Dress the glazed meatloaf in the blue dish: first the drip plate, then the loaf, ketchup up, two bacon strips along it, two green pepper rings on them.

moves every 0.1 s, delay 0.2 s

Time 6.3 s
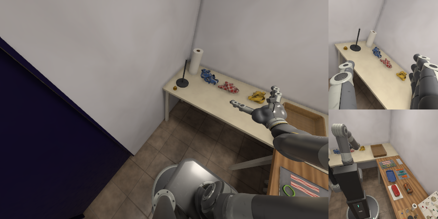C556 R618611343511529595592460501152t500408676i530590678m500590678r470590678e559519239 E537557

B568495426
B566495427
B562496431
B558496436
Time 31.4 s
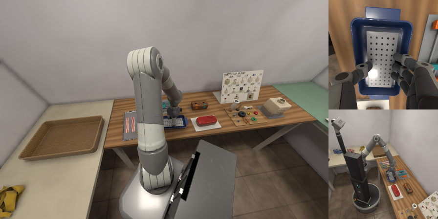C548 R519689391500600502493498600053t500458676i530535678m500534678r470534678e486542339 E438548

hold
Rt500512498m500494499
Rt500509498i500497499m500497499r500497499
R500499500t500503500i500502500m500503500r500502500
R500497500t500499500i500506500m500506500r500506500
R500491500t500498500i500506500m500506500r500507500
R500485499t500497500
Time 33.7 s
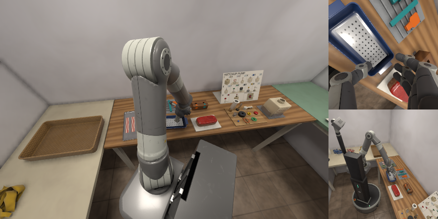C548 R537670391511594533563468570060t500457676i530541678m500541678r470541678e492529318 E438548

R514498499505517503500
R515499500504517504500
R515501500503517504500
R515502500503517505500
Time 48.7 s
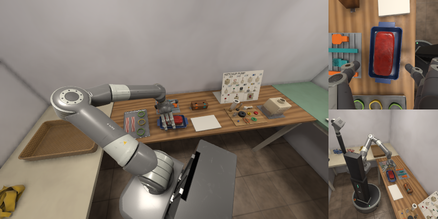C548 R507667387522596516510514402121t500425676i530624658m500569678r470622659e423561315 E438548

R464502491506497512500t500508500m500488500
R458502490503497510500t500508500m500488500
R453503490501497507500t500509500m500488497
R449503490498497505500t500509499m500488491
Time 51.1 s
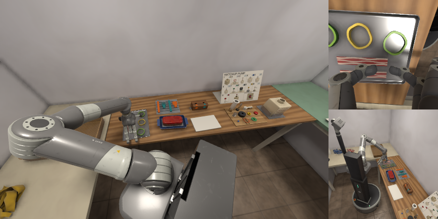C548 R437690372500600500520500402028t500473658i530624658m500524660r470622659e408573292 E438548

R501513499
R500507500
R500503500
hold
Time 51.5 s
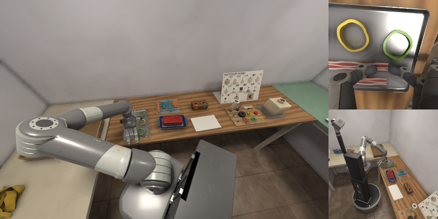C548 R437697372500600500520500402028t500473657i530624658m500524660r470622659e407576293 E438548

hold
R500502499500499500500t500504501m500495500r500503498
hold
Rm500495500
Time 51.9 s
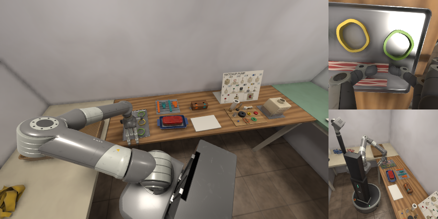C548 R436697372500600500521500402026t500474657i530624658m500524660r470623659e407576293 E438548

Rt500503501m500495500
Rt500503501m500495500
Rt500498501m500495500
Rm500495500
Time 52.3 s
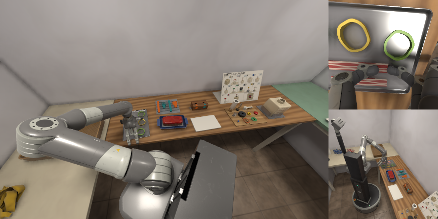C548 R436697372500600501521501402017t500477657i530624658m500518660r470624657e407576293 E438548

Rm500495500
Rm500495500
Rm500494500
Rm500494500
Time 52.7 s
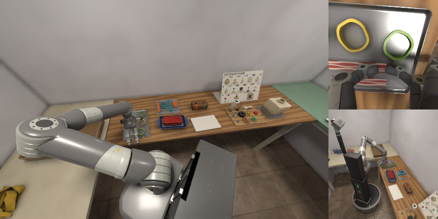C548 R437697372500600500521501402014t500476657i530624658m500513660r470625657e407576293 E438548

Rm500494500
Rm500494500
Rm500494500
Rt500502501m500499499
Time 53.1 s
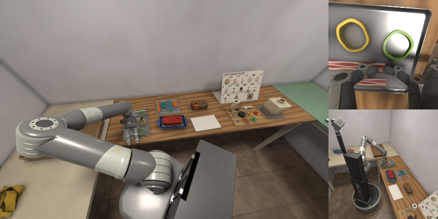C548 R437697372500600500521500402009t500476657i530624658m500508661r470625657e407576293 E438548

Rt500505500i500499500m500496498r500498502
R500499500t500506499i500495504m500495496r500493506
R500495500i500492506m500495497
R500490500t500504499i500494505m500496498r500492506
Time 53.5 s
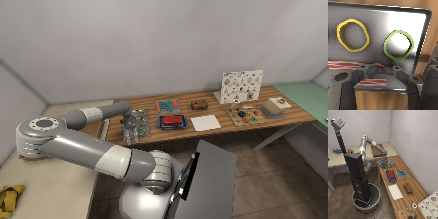C548 R437696372500600500521500402002t500479657i530620661m500504659r470623659e407575293 E438548

R500486500i500497502r500492506
R500484500i500499500m500497500r500492506
R500485500t500503500i500499500r500492505
R500488500i500496503m500497499r500492505
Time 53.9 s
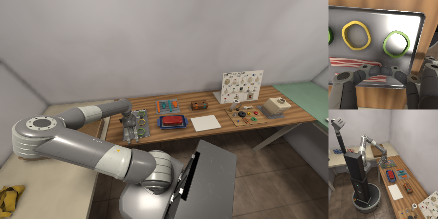C548 R437691372500600500521500402000t500482657i530612668m500502658r470613666e408572291 E438548

R500492500i500493504m500496499r500492505
Rt500503499i500494504r500492504
R500499500t500503499i500498501m500500499r500494503
Rt500504498i500497501
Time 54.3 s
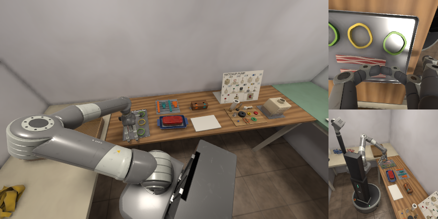C548 R437687372500600500521500402000t500482658i530605671m500502659r470603672e409570290 E438548

R500500500t500502499i500498501m500502499r500501500
Rt500499500i500503498m500505500r500506497
Rt500494501i500514491m500513501r500514491
R500501501500501500500t500491500i500516489m500519501r500516489
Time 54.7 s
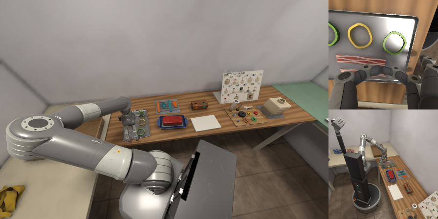C548 R437687372500600500521500402000t500483657i530604672m500505659r470602673e409570290 E438548

Rt500491501i500515489m500517501r500516489
R499501501i500510492r500511492
R499501501500501500500t500497500i500506495r500508494
R499501501
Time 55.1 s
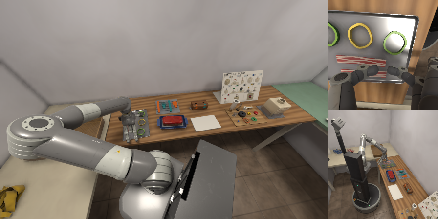C548 R436687372500600500520500402025t500475658i530622659m500523660r470621660e409570290 E438548

R499501501500501500500
R500501501
R500501501500501500500
R499502501
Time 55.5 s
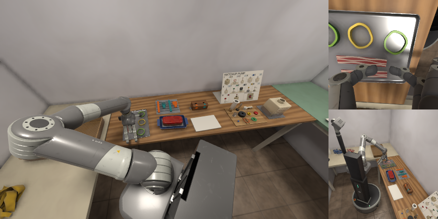C548 R436688373500600500519500402028t500474658i530624657m500525660r470625657e409571291 E438548

R499503501500501500500
R499507500
R500512500
R500516500
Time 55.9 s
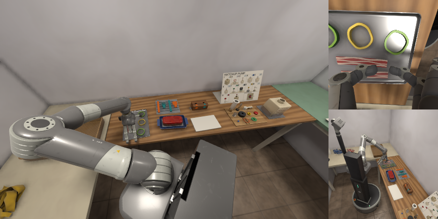C548 R436690373500600500518500402028t500474658i530625657m500525660r470625657e408572291 E438548

R500516501
R500512500
R500507500
hold
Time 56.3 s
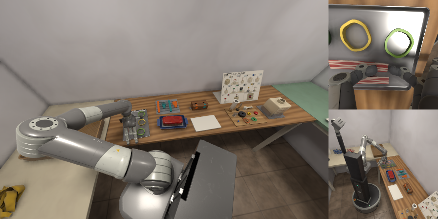C548 R436696373500600500518500402028t500474658i530625657m500525660r470625657e406576293 E438548

hold
Rt500505501m500497500
Rt500506501m500495500
R500502499
Rm500495500
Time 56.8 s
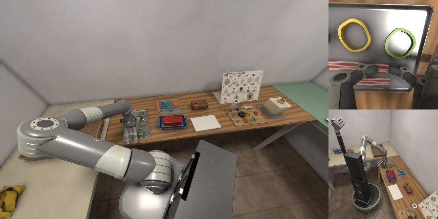C548 R436697373500600500518500402023t500476657i530625657m500523660r470625657e406577294 E438548

Rt500499500m500495500
Rt500497501m500495500
Rm500495500
Rt500498501m500495500
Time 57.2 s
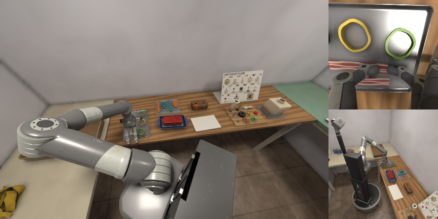C548 R436697373500600500518500402016t500478657i530625657m500518660r470625657e406577293 E438548

Rm500495500
Rm500494500
Rm500494500
Rm500494499
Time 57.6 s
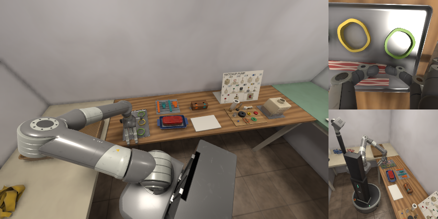C548 R436697373500600500518500402012t500477657i530625657m500513661r470625657e406577293 E438548

Rm500494499
Rm500494499
Rm500495500
Rt500502500m500499499
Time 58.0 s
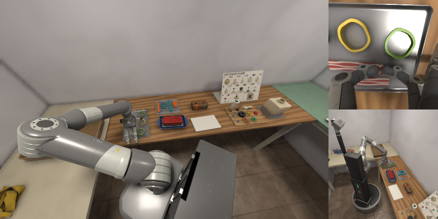C548 R436697373500600500518500402005t500478657i530625657m500506660r470625657e406577293 E438548

Rt500505500i500497502m500496498r500497503
Ri500493506m500496497r500493506
Ri500492506r500491508
Rt500504499i500492506m500496498r500492507
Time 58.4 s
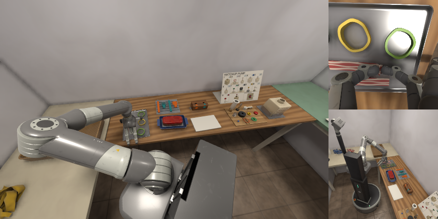C548 R436697373500600500518500402001t500480657i530621660m500504659r470622659e406577293 E438548

R500500499i500492506r500493505
R500497499i500492505r500495504
R500493500t500504499i500492505r500496503
R500488500i500492505m500495498r500495503
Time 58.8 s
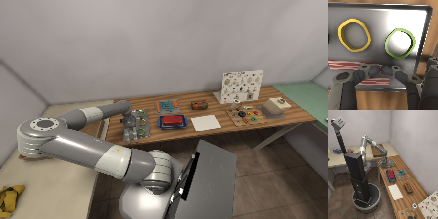C548 R436696373500600500518500402000t500481657i530612667m500504659r470613666e406576293 E438548

R500485500i500492505r500498501
R500484500i500493504r500499501
R501486500t500504499r500496502
R501490500r500496502
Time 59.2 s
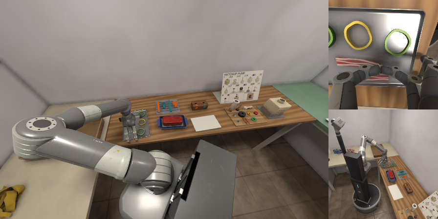C548 R436690373500600500518500402000t500481658i530603673m500504660r470610669e408573291 E438548

R500494500r500498501
R499497500m500494497r500497502
Rt500504498r500496502
Rr500496502
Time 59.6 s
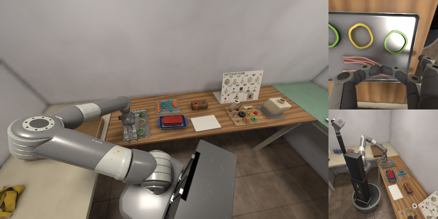C548 R436687373500600500518500402000t500481658i530601673m500504660r470607671e409571290 E438548

hold
R500498503r500497501
R499494509
R497487517
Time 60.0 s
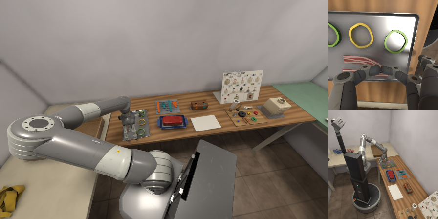C548 R436687373500600500518500402000t500481658i530601673m500504660r470602673e409571291 E438548

R496480526
R495477532
R494476534
R494476533
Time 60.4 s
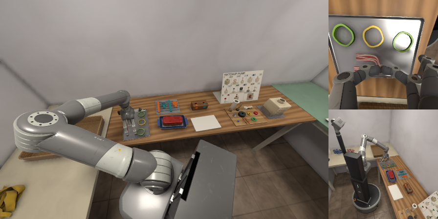C548 R434679384500600500518500402000t500481658i530601673m500504660r470599674e411569297 E438548

R495478531
R495482528
R496486523
R498488516
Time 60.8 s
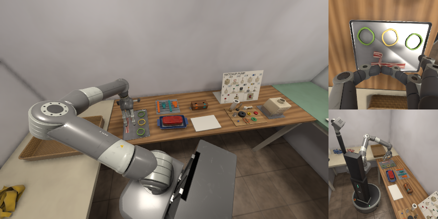C548 R431669397500600500518500402000t500481658i530601673m500504660r470599674e413569306 E438548

R502490509501498500500
R507489504501495500500
R512486500500492500500
R518482497500490500500
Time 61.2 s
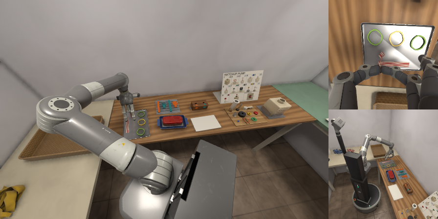C548 R432664402500600500521500402000t500481658i530601673m500504660r470599674e416567309 E438548

R523477496500487500500
R527474495500484500500
R530473495500482500500
R531475496500482500500
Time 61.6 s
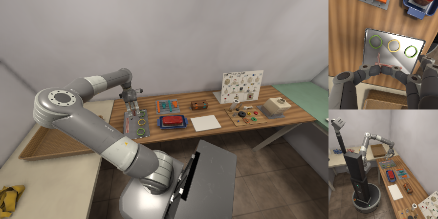C548 R442655401500600500540500408000t500481658i530601673m500504660r470599674e423557308 E438548

R531479496499482500500
R531484495499481500500
R530489495500481499500
R530493495500482499500
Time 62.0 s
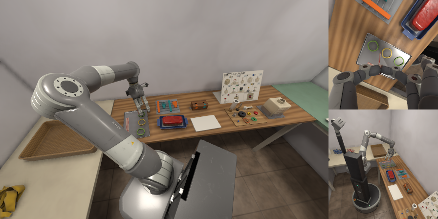C548 R455646399499600500564500424000t500481658i530601673m500504660r470599674e435545307 E438548

R529498495500482500500
R529500496500481500500
R530500496500481499500
R530499496500482499500
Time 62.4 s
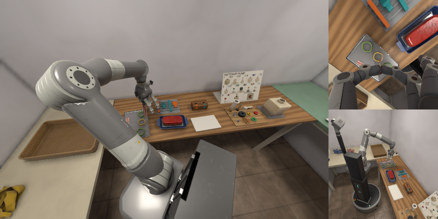C548 R469644397499600500584501445000t500481658i530601673m500504660r470599674e445538307 E438548

R529500495500482500500
R530500495500482500500
R531500495500482500500
R532500495500482499500
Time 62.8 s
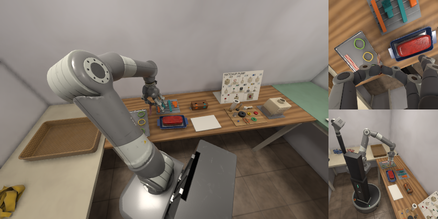C548 R482644395500600501596501471000t500481658i530601673m500504660r470599674e455533309 E438548

R531501495500483499500
R528501496500485500500
R524501496499488500500
R519501497499491499500
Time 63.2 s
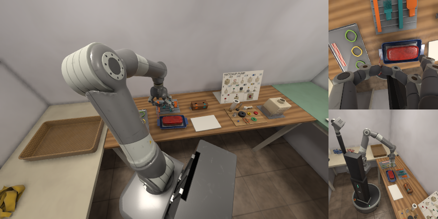C548 R495644393500600501600501497000t500481658i530601673m500504660r470599674e465530310 E438548

R512500498500494499500
R507500499
R503500499500499500500
hold
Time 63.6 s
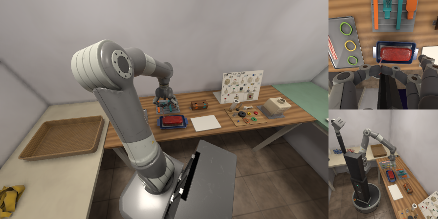C548 R501644392500600500600500507000t500482658i530601673m500504660r470599674e468530311 E438548

hold
hold
hold
hold
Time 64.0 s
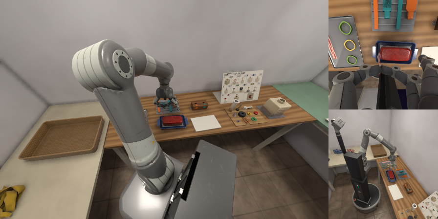C548 R501645392500600500600500507000t500482658i530601673m500504660r470599674e468530311 E438548

hold
hold
hold
hold
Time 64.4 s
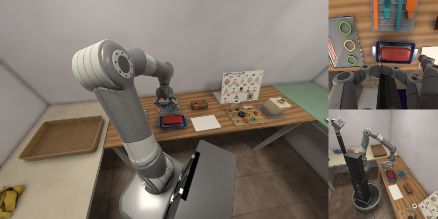C548 R501645392500600500600500507000t500482658i530601673m500504660r470599674e468530311 E438548

hold
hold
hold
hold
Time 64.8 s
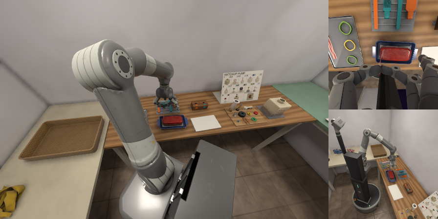C548 R501645392500600500600500507000t500482658i530601673m500504660r470599674e468530311 E438548

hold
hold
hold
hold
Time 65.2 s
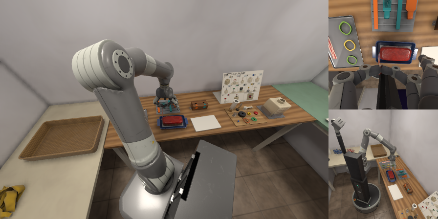C548 R501645392500600500600500507000t500482658i530601673m500504660r470599674e468530311 E438548

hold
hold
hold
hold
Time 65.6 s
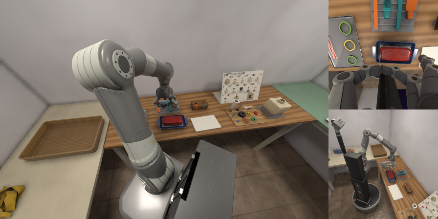C548 R501645392500600500600500507000t500482658i530601673m500504660r470599674e468530311 E438548

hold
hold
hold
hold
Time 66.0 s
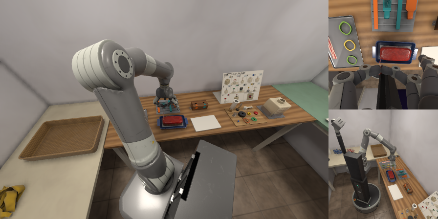C548 R501645392500600500600500507000t500482658i530601673m500504660r470599674e468530311 E438548

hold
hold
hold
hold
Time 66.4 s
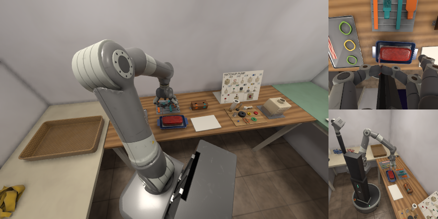C548 R501645392500600500600500507000t500482658i530601673m500504660r470599674e468530311 E438548

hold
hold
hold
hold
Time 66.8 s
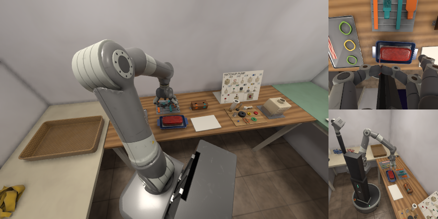C548 R501645392500600500600500507000t500482658i530601673m500504660r470599674e468530311 E438548

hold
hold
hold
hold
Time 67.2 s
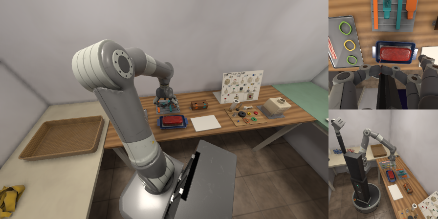C548 R501645392500600500600500507000t500482658i530601673m500504660r470599674e468530311 E438548

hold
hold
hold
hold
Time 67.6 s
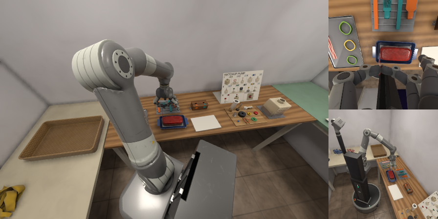C548 R501645392500600500600500507000t500482658i530601673m500504660r470599674e468530311 E438548

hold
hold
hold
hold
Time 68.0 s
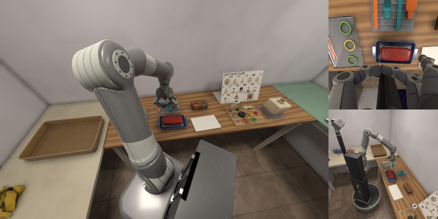C548 R501645392500600500600500507000t500482658i530601673m500504660r470599674e468530311 E438548

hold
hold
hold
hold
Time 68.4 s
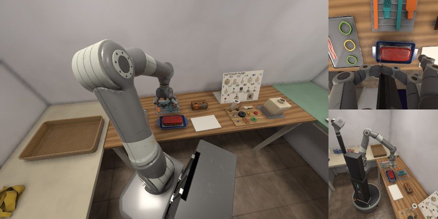C548 R501645392500600500600500507000t500482658i530601673m500504660r470599674e468530311 E438548

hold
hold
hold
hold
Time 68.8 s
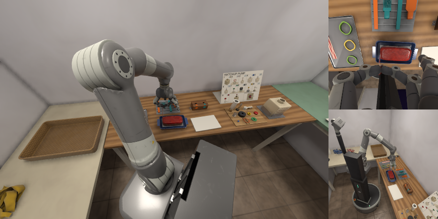C548 R501645392500600500600500507000t500482658i530601673m500504660r470599674e468530311 E438548

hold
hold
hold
R500500501
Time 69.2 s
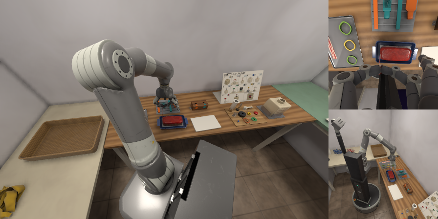C548 R501645392500600500600500507000t500482658i530601673m500504660r470599674e468530311 E438548

R501500503
R501501504
R501501505
R501501505
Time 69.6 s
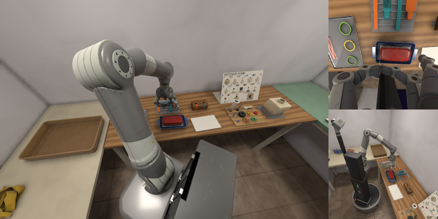C548 R502645393500600500600500507000t500482658i530601673m500504660r470599674e467530312 E438548

R501502505
R502505504
R503508503
R508512502
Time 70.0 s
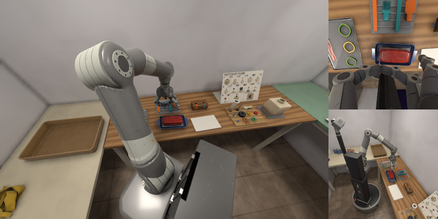C548 R502646395500600500600500507000t500482658i530601673m500504660r470599674e466532315 E438548

R514515501
R521518500
R526519500
R528521500
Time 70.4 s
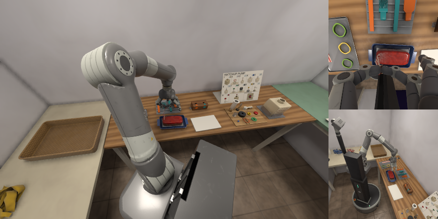C548 R508653395500600500600500507000t500482658i530601673m500504660r470599674e467534321 E438548

R528523499
R526524499
R525525499
R522526499
